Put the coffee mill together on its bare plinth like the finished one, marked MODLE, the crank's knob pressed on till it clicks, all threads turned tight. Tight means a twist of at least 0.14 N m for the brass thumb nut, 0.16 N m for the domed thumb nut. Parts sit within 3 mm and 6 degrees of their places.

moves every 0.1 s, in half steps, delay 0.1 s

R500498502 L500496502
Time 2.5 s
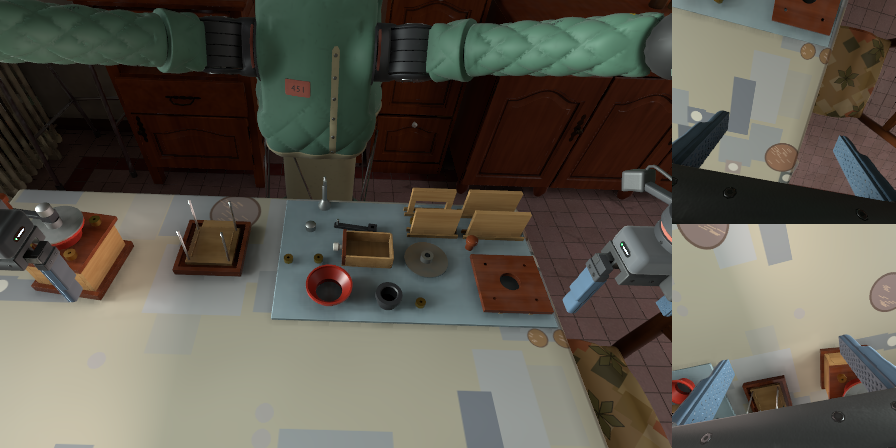C549 R409614316500600500400500502110e337576419 L593614314500600500600500498110e653576424

R495496514500502500500 L498496502
R488494531502508498500
R479492555504514496500
R472490577506518496500
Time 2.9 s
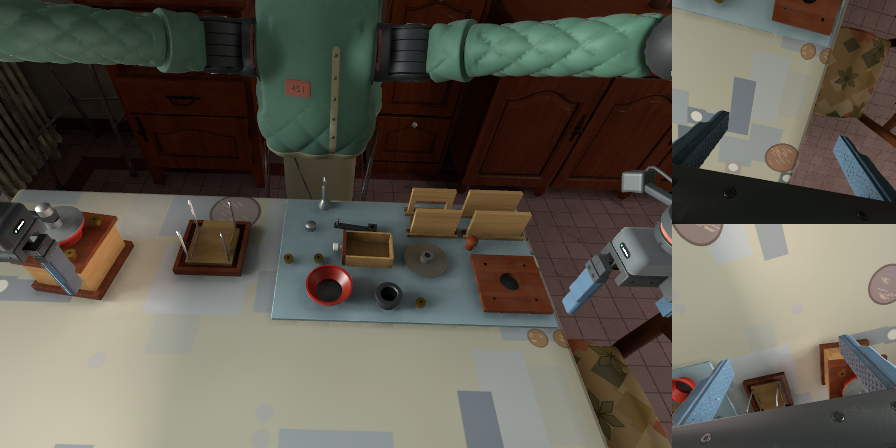C549 R407613320501600501400501506110e335576421 L593614314500600500600500498110e653576424

R465488590508522496500e457510550
R465490596508522496500e457508556
R465488600508524496500e455514560
R464488602510526495500e455522560
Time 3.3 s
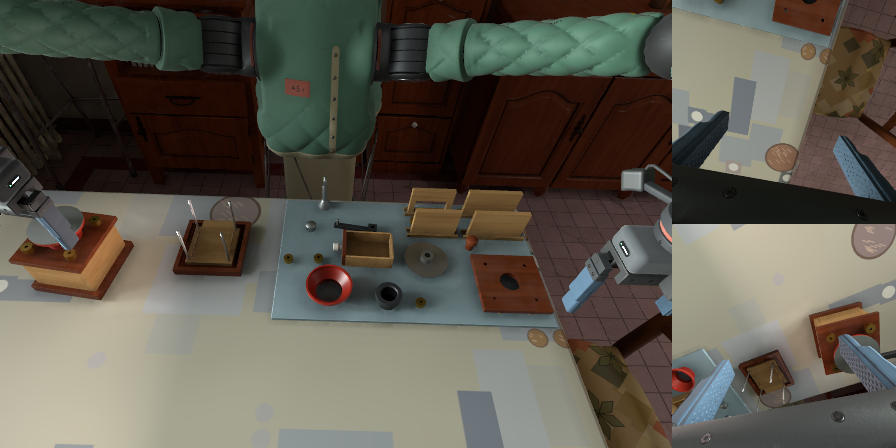C549 R400612339504600506402502522110e324578434 L593613314500600500600500498110e653576424

R464488602510526495500e457524562
R464488602510524497500e458526564
R464486602510524497500e462526564
R467488598510524495500e464530564
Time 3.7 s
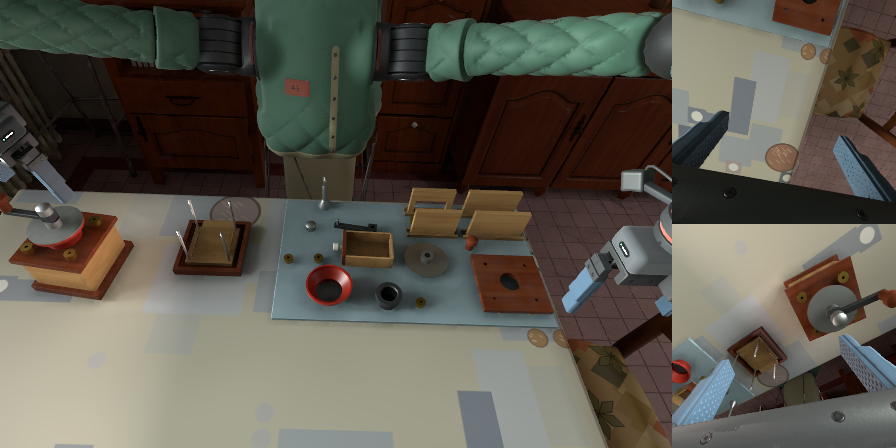C549 R392610361508599511408503540110e313583451 L592613314500600500600500498110e653576424

R464488602510526495500e464536568
R465488600508526496500e466540568
R465486600508524496500e470542568
R466486602510524495500e472546571 L502498502
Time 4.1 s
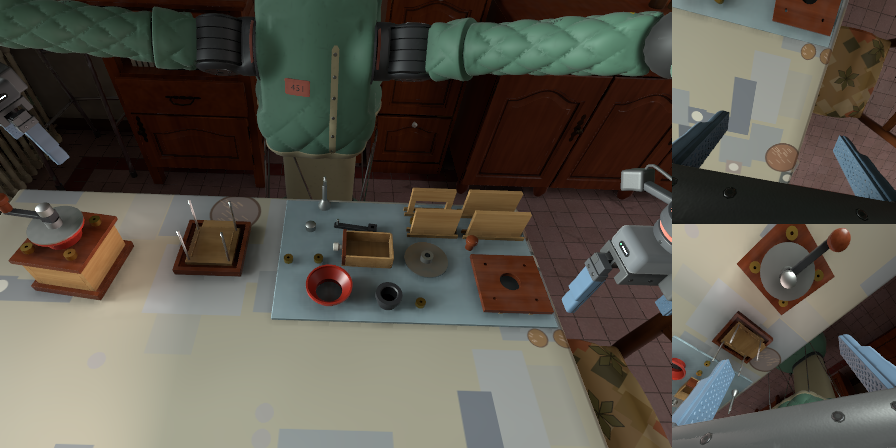C549 R385608382514598515418503557110e305592468 L592613314500600500600500498110e653576424

R467488600510524497500
R469488596510524497500
R471488587508522496500
R474488575508518496500
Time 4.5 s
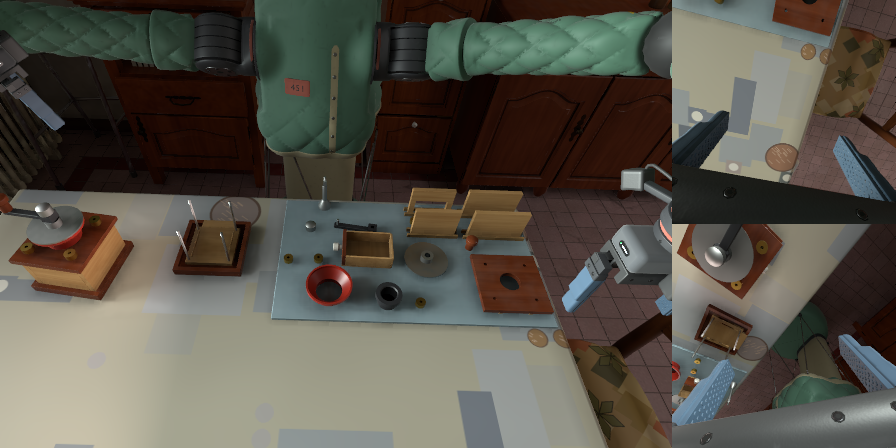C549 R377606404521596518430502571110e299603485 L592613314500600500600500498110e653576424

R483492555506512498500
R490494538504510498500
R495494522
hold
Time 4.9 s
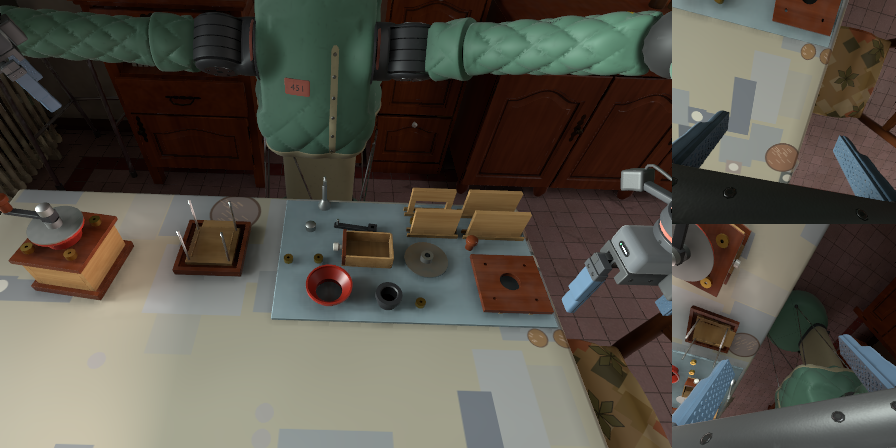C549 R373605414524595519437500578110e297612494 L592613314500600500600500498110e653576424

hold
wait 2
R502496504
R502490504e502484498 L502492502
R504480502e500474496 L502482502e493486490
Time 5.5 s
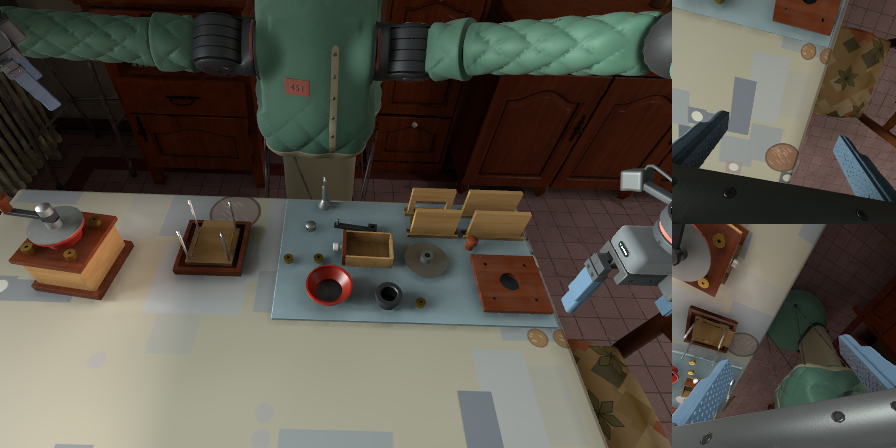C549 R373604414524595519437500578110e297612495 L592613314500600500600500498110e653576424

R504468502e500464494 L502470502e493474490
R502460502e500458492 L502460502e493464490
R502450502e500450492 L502450502e493458490
R502444502e503446490 L502444504e493456490
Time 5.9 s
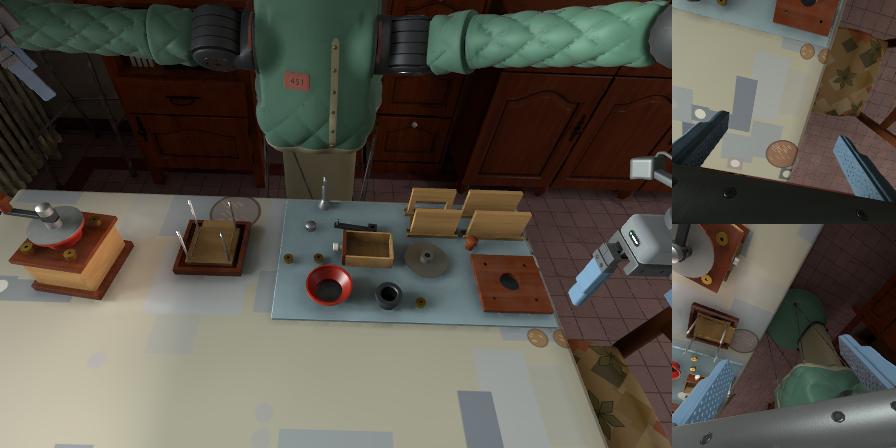C549 R373598414524595519437500578110e297606495 L592607314500600500600500498110e653570424

R502446502e503446490 L502446504e493456490
R502450502e500448492 L502450502e493456490
R502452502e500450494 L502454502e493456490
R504450502e500448492 L504452502e493456490
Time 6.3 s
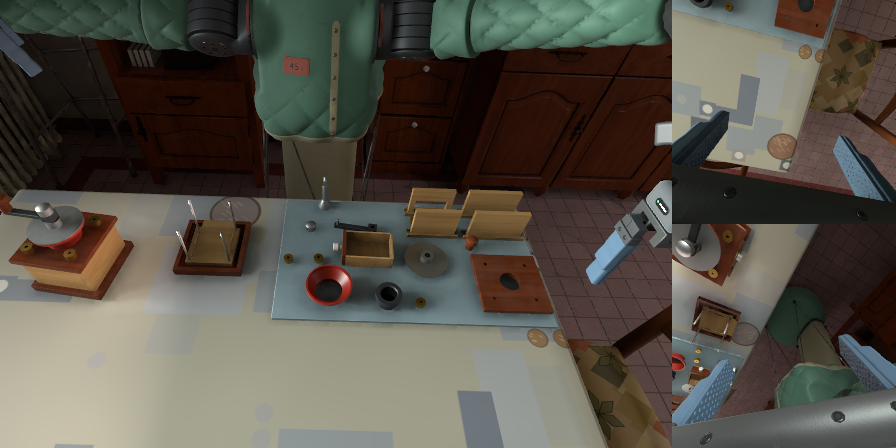C549 R373587414524595519437500578110e297596495 L592596314500600500600500498110e653560424

R504452502e500448492 L504452502e493458490
R502452504e500450494 L502454502e493458490
R502454504e500452494 L502458502e493460490
R502454502e500450492 L502456502e493458490
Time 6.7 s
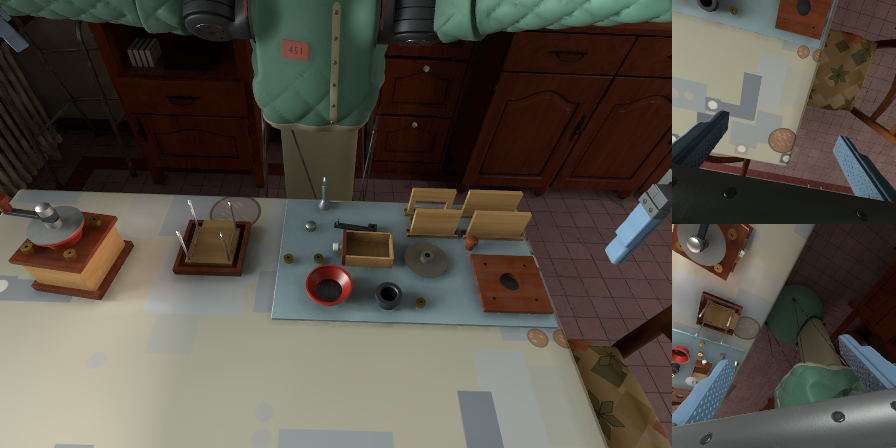C549 R373578414524595519437500578110e297586495 L592586314500600500600500498110e653550424

R502454502e500448492 L502452502e493456490
R502454502e500450494 L502454502e493458490
R504454502e500450492 L502456504e493460490
R504454502e500452492 L504456504e493460490
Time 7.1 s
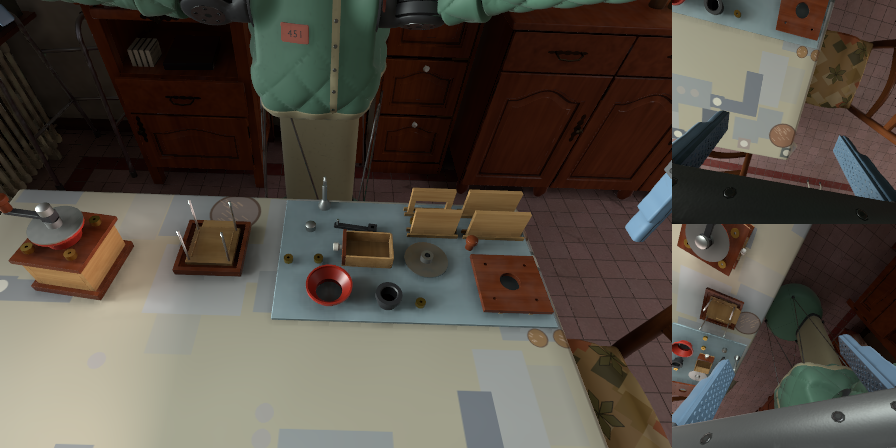C549 R373568414524595519437500578110e297576495 L592577314500600500600500498110e653540424

R504454502e500452492 L504454502e493458490
R502456504e500450494 L502456502e493458490
R502460504e500452496 L502460502e493460490
R502468502e500460496 L502470502e493466490
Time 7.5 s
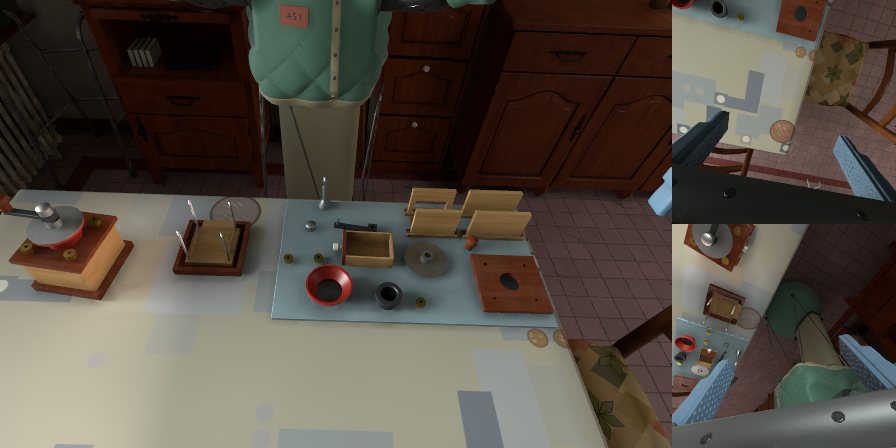C549 R373559414524595520437500578110e297567495 L592567314500600500600500498110e653531424

R502478502e500472494 L502480502e493478490
hold
hold
hold
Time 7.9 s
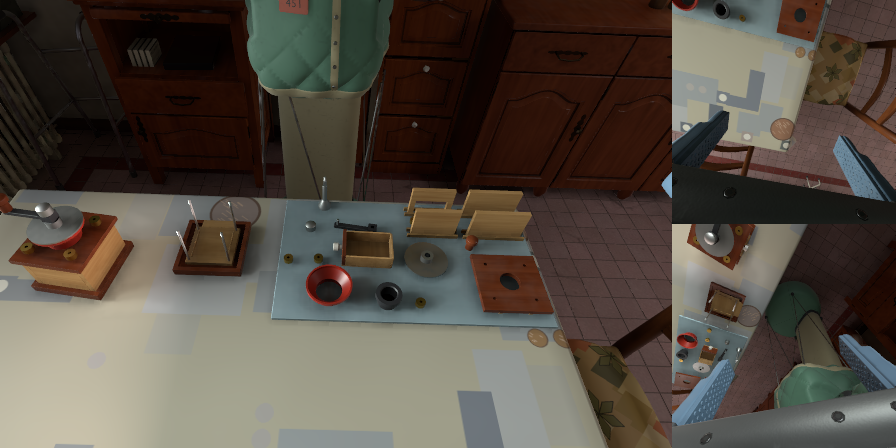C549 R373555414524595519437500578110e297562495 L592563314500600500600500498110e653526424

hold
hold
B500499502
B499495512
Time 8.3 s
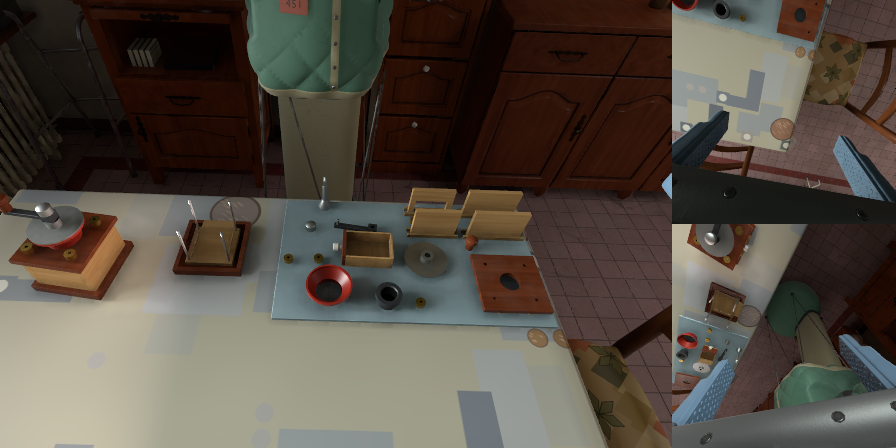C549 R373555414524595519437500577110e297562495 L592563314500600500600500498110e653526424

B498487528
B498479544
B498473556
B498472560
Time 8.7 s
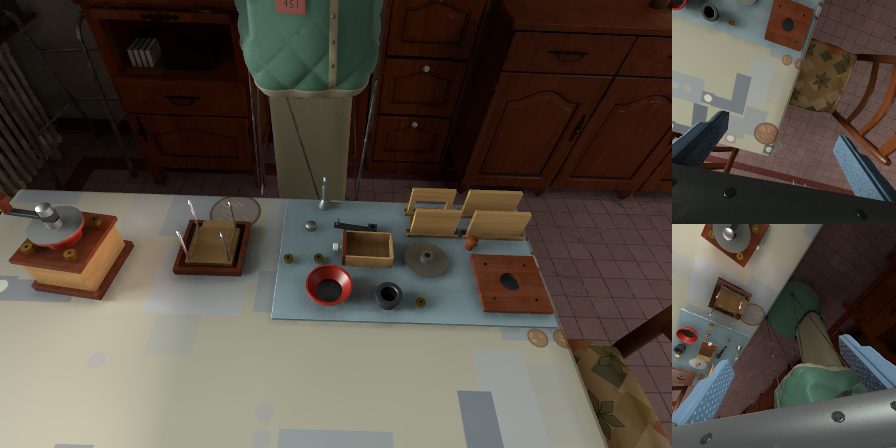C549 R378554404522595522429500571110e294562480 L607564326500600500600500509110e655526438

B498473558
B498478549
B498485533
B499493515
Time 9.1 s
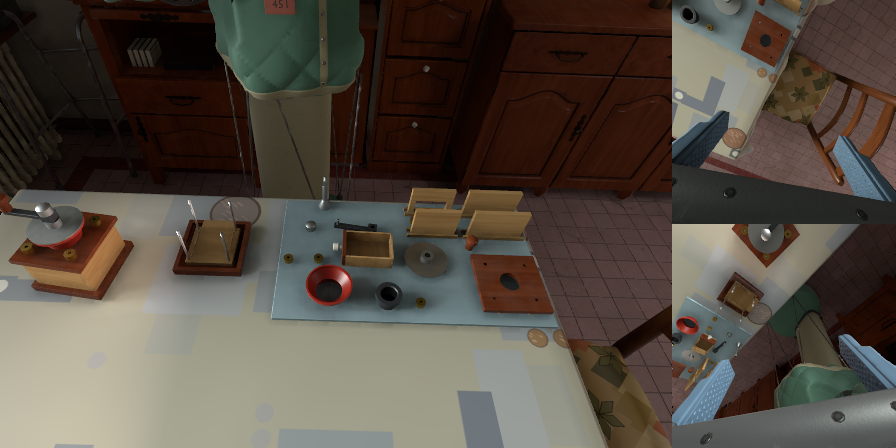C549 R387555388518595525419500559110e292562448 L624563347500600500597500524110e655526467

hold
L502498504
hold
hold
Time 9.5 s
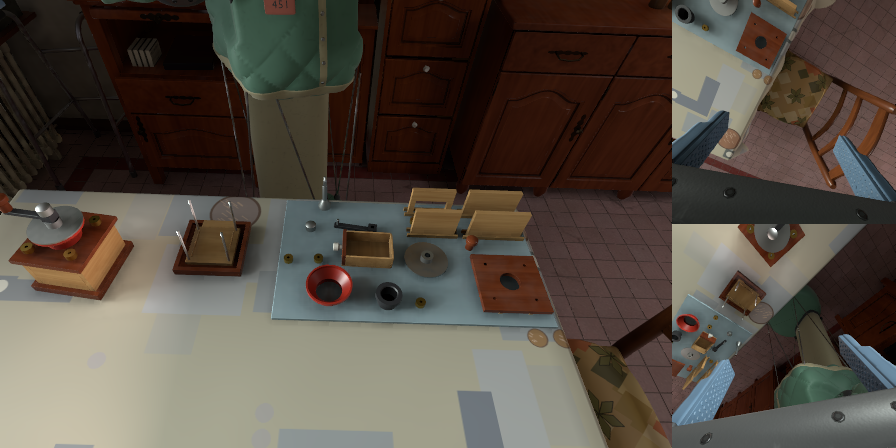C549 R389554386518595525418500557110e293562443 L627564349500600500597500526110e655526472

hold
R508516506506508496460 L489512511500508500460 B500500500
R518536509517520491460 L479528521500518500460
R525556513527532487460 L468546530500530500460
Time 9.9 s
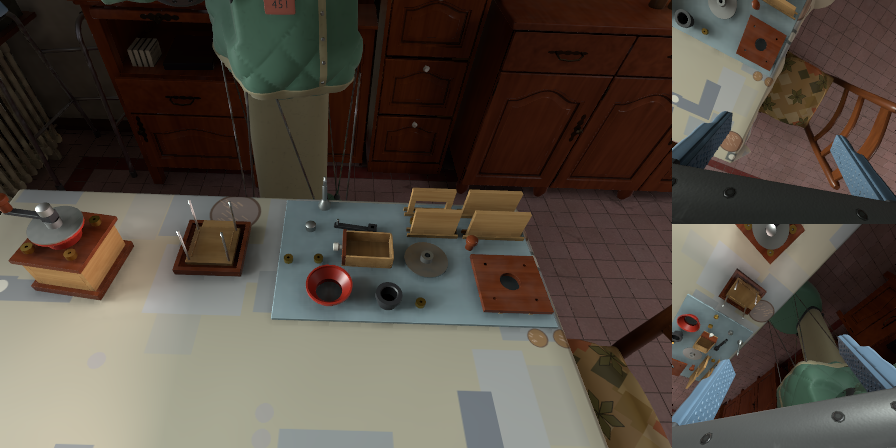C549 R389557387521594528421500561097e293563444 L625566350500600500598500522093e655526472

R531568518535542484460 L456560540500540500460
R531570522541546484460 L448568543500544502472e513528511
R531564526543546486460 L443570545500546502500e512524509
R529560526545546488471 L441574549500548500500e512528507
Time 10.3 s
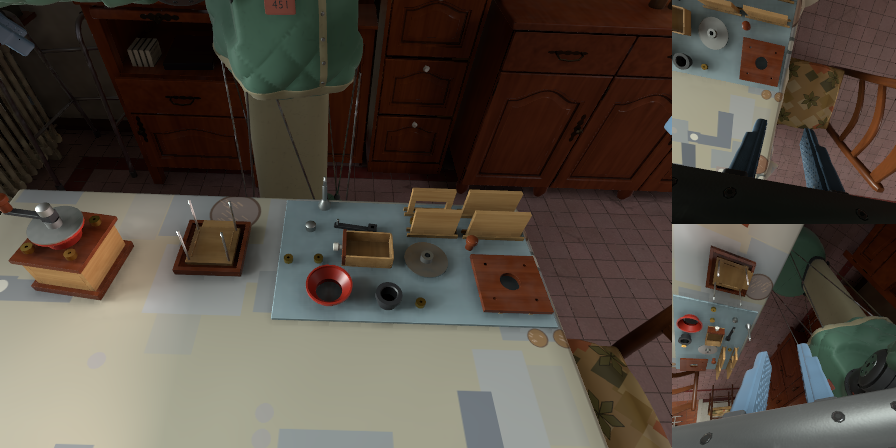C549 R396572390542581542443487581019e290572450 L615579358500600500600500492036e659532476

R527554525547546490500 L441574549500548500500e510530503
R525548523546544492500 L445572545500546502500
R525546523550546495500e494540542 L443574545500548502500
R523542523554546495500 L443572547500546500500
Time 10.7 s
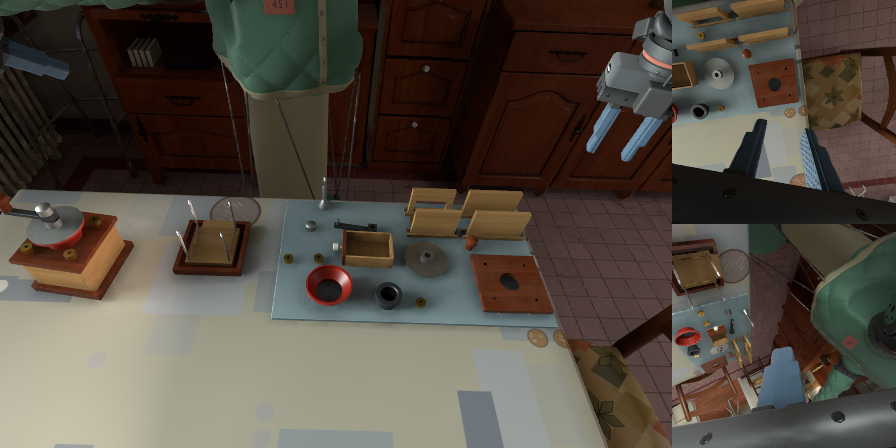C549 R401585395563560550471459587000e288582460 L602596368500600500590500457036e662538479

R519542523556546495500 L443572547500546500500
R515542521560546497500 L443574547500548502500
R513536517562546499500e497528560 L445572545502546502500e499522484
R511536517566546500500e498528566 L443574545500546500500e497518482
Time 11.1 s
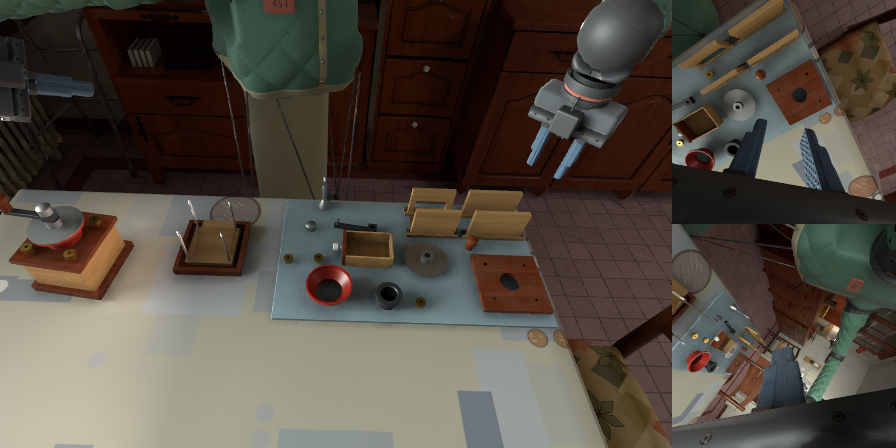C549 R405594399581537546497425566000e287591473 L589612378500600500569500428036e664545480

R507538514570546500500e500522572 L441572545500548500500e493522476
R501536512570544500500e500514574 L443572547500548500500e495526474
R497534510570544500500e502506574 L445572545500546500500e496528470
R493538510572544500500e504498578 L445572545500546502500e492526468
